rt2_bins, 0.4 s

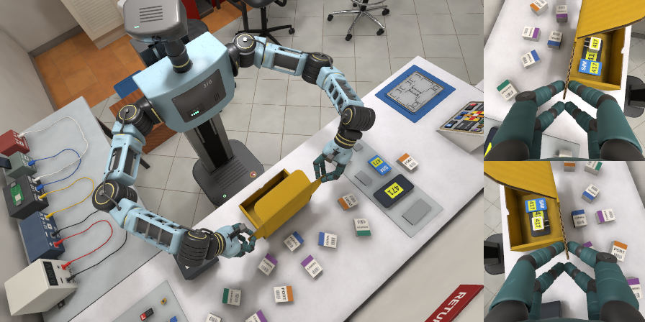R 594 -169 170, 12 52 -85, 98 -18 3, 1, tips 18 -6 131, 19 11 131, -19 6 132, -19 -7 132. L 592 159 169, 14 -52 -84, -98 -22 -3, 2, tips 19 12 131, 19 -7 131, -19 -6 132, -19 8 131. Base. Camera 741 -168 962, -42 17 -89, 59 79 -13

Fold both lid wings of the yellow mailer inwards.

0 112 133 128 122 130 73 255 128 136 124 128 117 123 128 117 121 128 139 122 111 123 129 135 130 183 254 128 119 124 128 141 120 128 141 120 128 115 120 128 128 128
